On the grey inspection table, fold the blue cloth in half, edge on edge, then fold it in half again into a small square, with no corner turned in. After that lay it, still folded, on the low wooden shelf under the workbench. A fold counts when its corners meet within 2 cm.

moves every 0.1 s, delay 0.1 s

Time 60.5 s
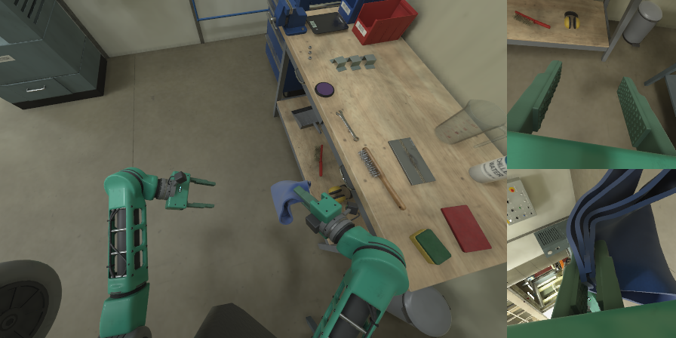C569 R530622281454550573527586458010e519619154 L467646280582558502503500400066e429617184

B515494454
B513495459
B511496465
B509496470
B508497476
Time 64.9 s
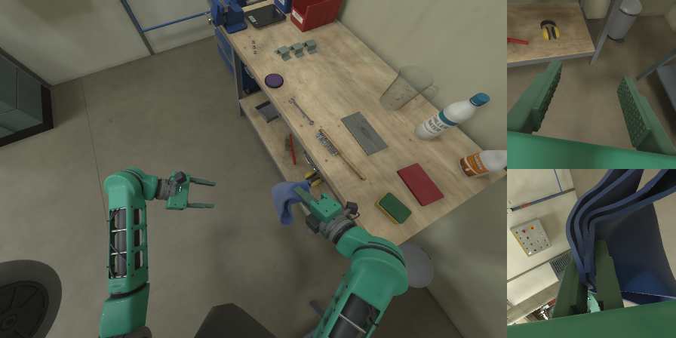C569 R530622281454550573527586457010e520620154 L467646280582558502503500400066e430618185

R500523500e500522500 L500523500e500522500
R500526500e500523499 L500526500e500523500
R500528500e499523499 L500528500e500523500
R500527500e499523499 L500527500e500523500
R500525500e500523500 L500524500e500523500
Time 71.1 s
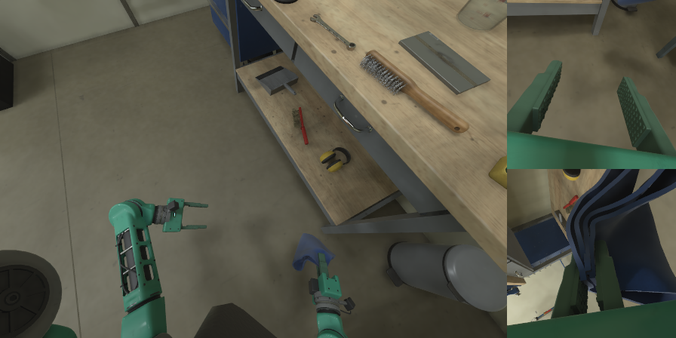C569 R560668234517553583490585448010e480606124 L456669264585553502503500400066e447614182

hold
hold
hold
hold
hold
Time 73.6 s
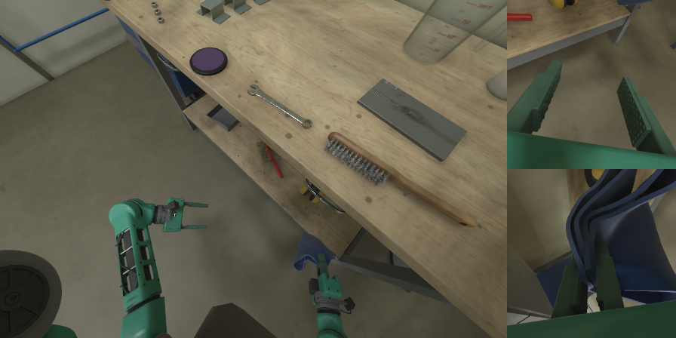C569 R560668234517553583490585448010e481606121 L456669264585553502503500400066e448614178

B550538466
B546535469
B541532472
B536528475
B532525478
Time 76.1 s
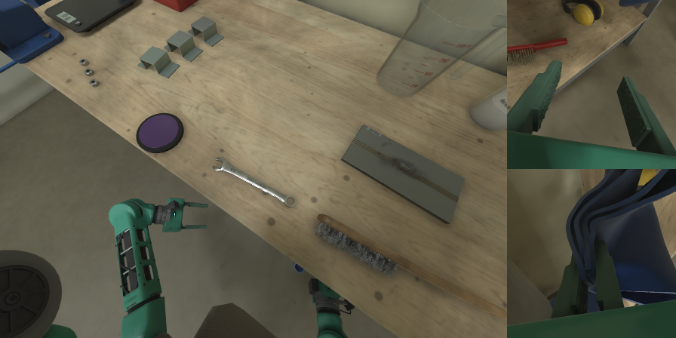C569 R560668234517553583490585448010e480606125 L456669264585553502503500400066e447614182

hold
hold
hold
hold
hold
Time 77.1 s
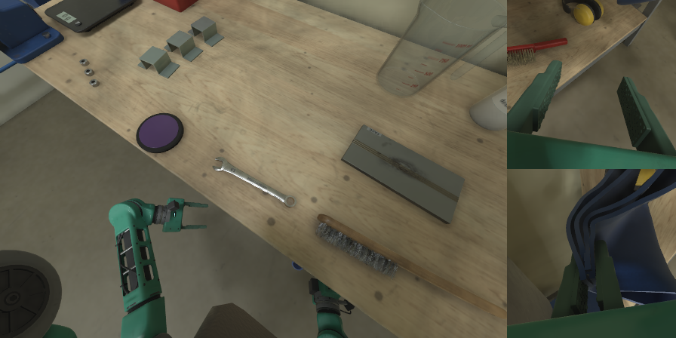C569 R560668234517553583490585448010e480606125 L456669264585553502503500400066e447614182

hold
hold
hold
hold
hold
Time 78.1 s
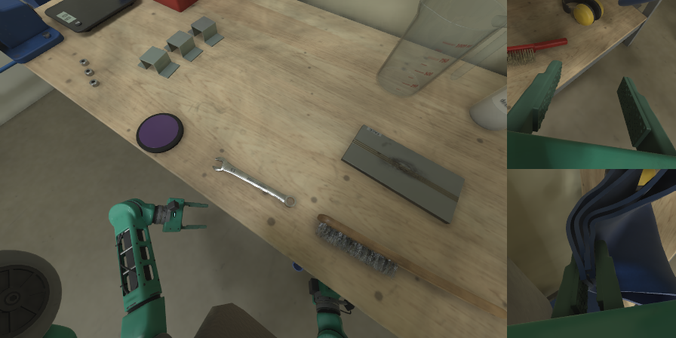C569 R560668234517553583490585448010e480606125 L456669264585553502503500400066e447614182

hold
hold
hold
hold
hold
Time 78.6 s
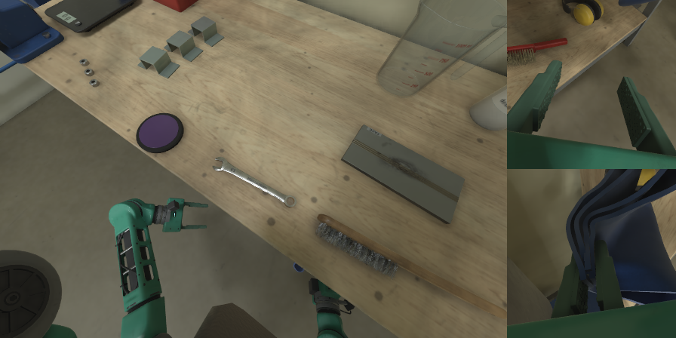C569 R560668234517553583490585448010e480606125 L456669264585553502503500400066e447614182

hold
hold
R501500501
R509501506
R519503514500502501500e514520510 Le500499500
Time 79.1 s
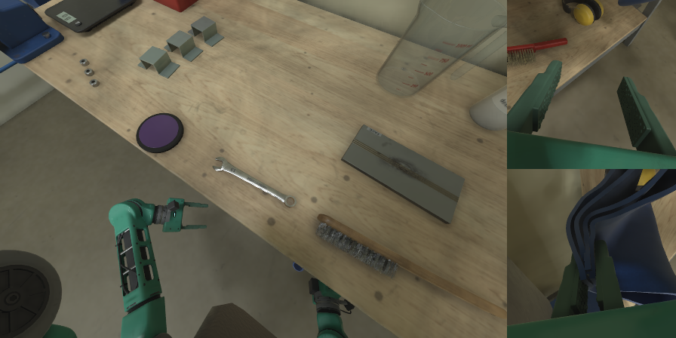C569 R561668235517553583490585448010e480606125 L456669264585553502503500400066e447614182

R531506523499503501500e524532516 Le500498500
R539509529498503501500
R543510531498504500500
R544511531498504501500
R543514531498505501500
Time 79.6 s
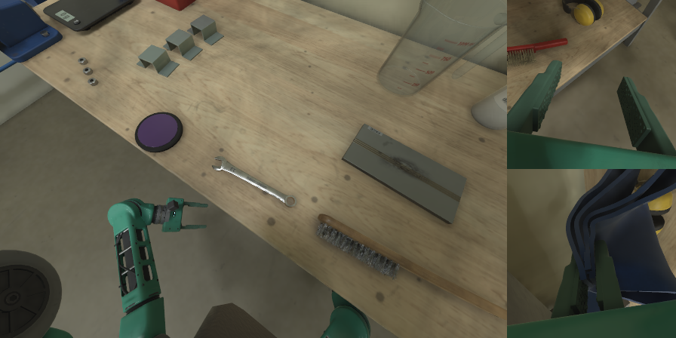C569 R579672249520555581487584447010e496620136 L456668264585553503503500400066e447612182

R543516531498505501500
R542520531498506501500
R541523529497507501500
R537531524496509501500
R532537518496510501500
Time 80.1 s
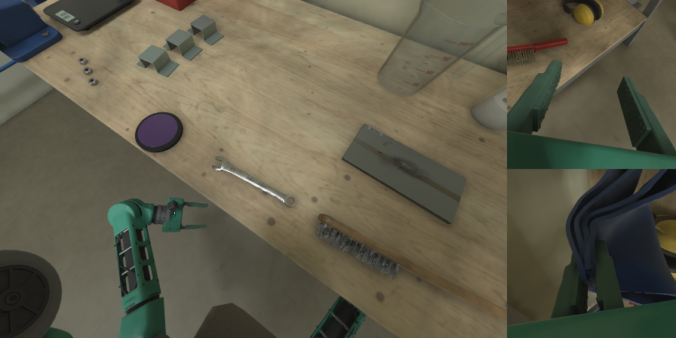C569 R598681262526557578481582446010e511627149 L456668264585553503503500400066e447612182

R522541507497508501500
R512541497
R503539488499502500500
R498537483
R494534480
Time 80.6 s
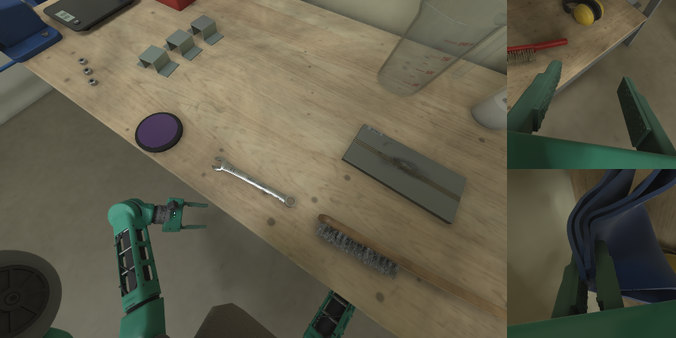C569 R606701263532560573476580445010e520630157 L456668264585553502503500400066e447612182

R493532480
R492530478
R491529476
R490528475
R490527474
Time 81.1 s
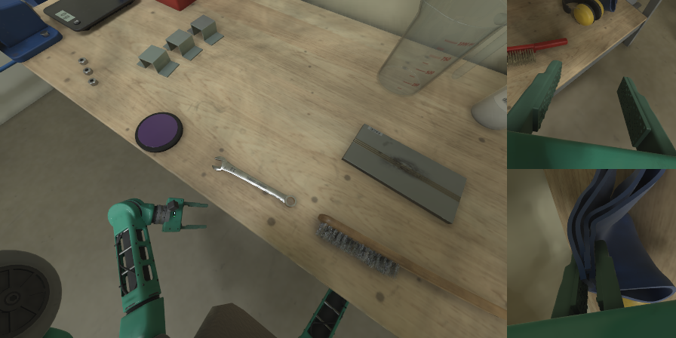C569 R602716252532560573476580445010e516632155 L456668264585553502503500400066e447612182

R490526474
R490525474
R490525473
R490524473
R490523473
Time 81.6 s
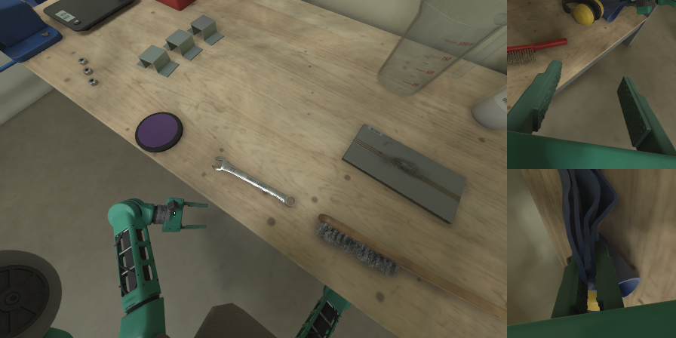C569 R597728239532560573476580445010e513632153 L456668264585553502503500400066e447612182

R491521474
R492518477
R494513484
R497507492
R499503497
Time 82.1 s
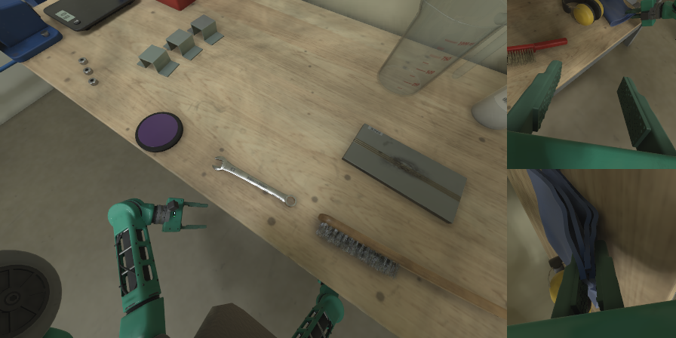C569 R594735230533560573476580445010e511633154 L456668264585553502503500400066e447612182

hold
hold
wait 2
R500500500500500500516
R500499500
R500498499
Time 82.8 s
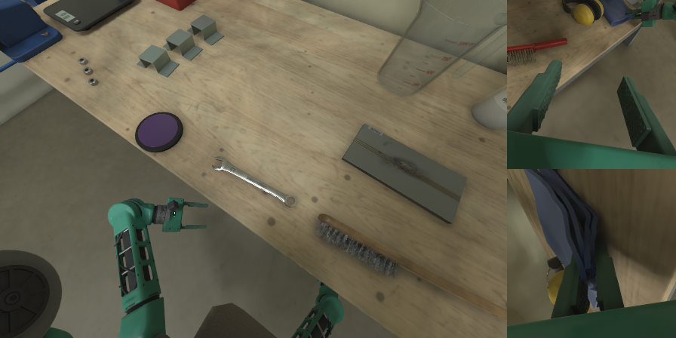C569 R594736229533560573476580445010e511633154 L456668264585553502503500400066e447612182

R500497498
R499497498
R499496497
R495494490
R491491481500501501500
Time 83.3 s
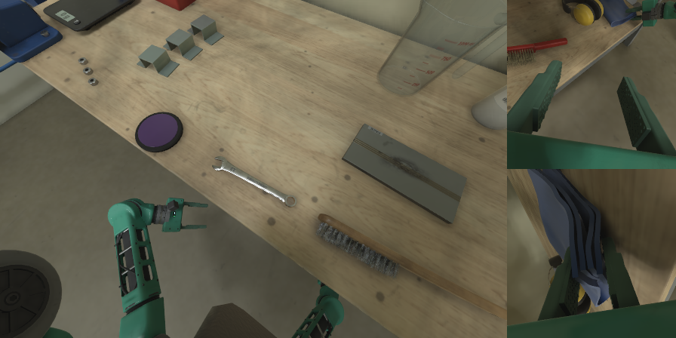C569 R594734228533560573476580445026e508632153 L456668264585553502503500400066e447612182

R487487473501502503500
R486483471503504505503
R489481477505507509500
R494482484506510512512
R497482489507512514500
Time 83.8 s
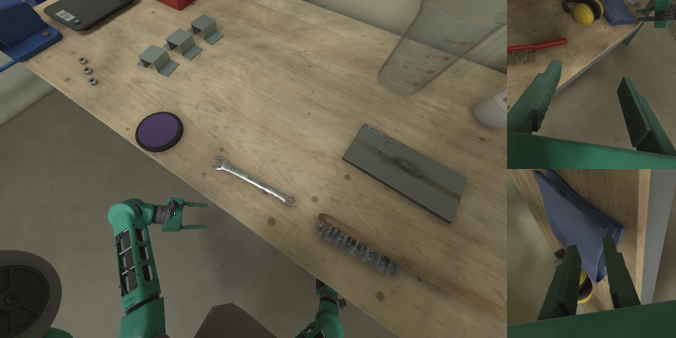C569 R588728217532560573467580449026e498629153 L456668264585553502503500400066e447612182

R497481491508512515520
R496480492508512515500
R497478493508512515513
R497477494507512515500
R499474496507512515508
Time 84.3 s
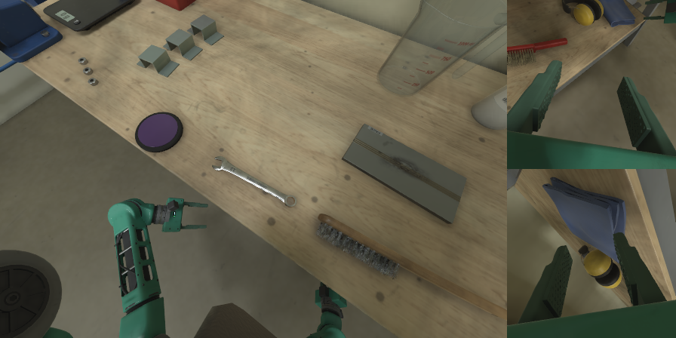C569 R586718212532559574439573469052e490625155 L456668264585553502503500400066e447612182

R499472497508512515500
R500470498508512515500
R500469499508512515500
R500469501507511514500
R501474502506509511500
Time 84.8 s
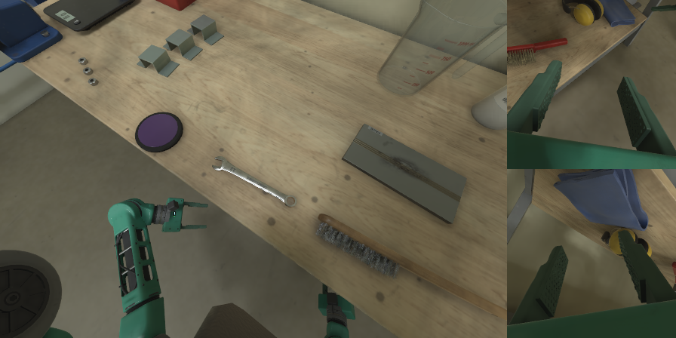C569 R586702211533558575417555494060e482620155 L456668264585553502503500400066e447612182

R501480502504506508500
R501489501502503504500
R500496500501501501500
hold
hold
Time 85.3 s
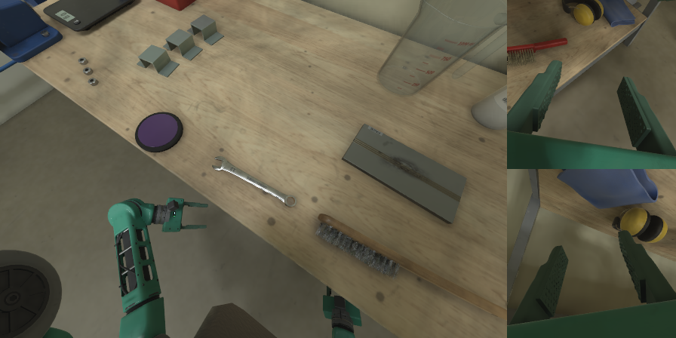C569 R586695211533558575412547503060e480618155 L456668264585553502503500400066e447612182

hold
L507504495500501497500
L514508490500502494500
L522513484500503491500
L526515482500503490500
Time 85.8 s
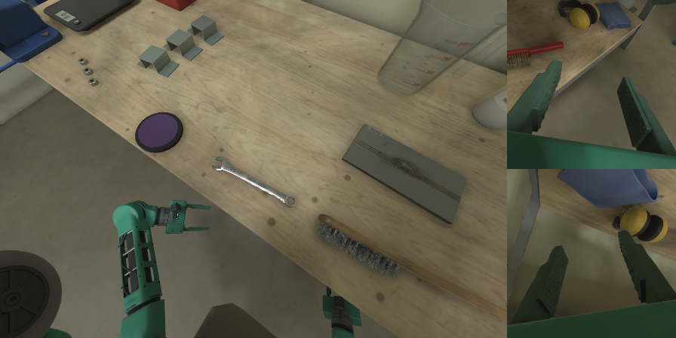C569 R586696211533557575412547503060e480618155 L461671261588547500500500400066e446612180

L525514483500502490500
L518511488500502493500
R500500501 L509506494500501496500
L503502498
hold
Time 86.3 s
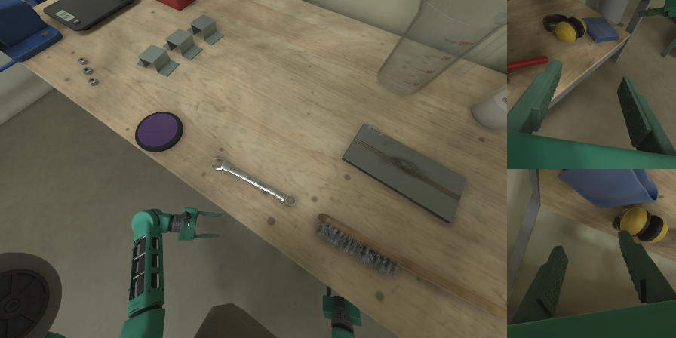C569 R586696211533557575412547503060e480618155 L469675256593538498498500400066e443612177

hold
L500500500
hold
hold
hold
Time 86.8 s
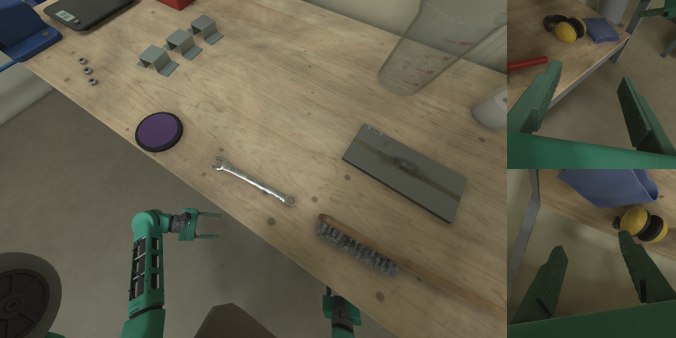C569 R586696211533557575412547503060e480618155 L469675255593538498498500400066e443612177

hold
hold
hold
hold
hold
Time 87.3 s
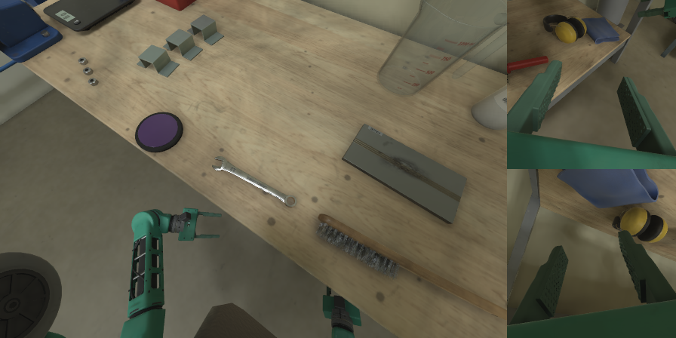C569 R586696211533557575412547503060e480618155 L469675256593538498498500400066e443612177

done
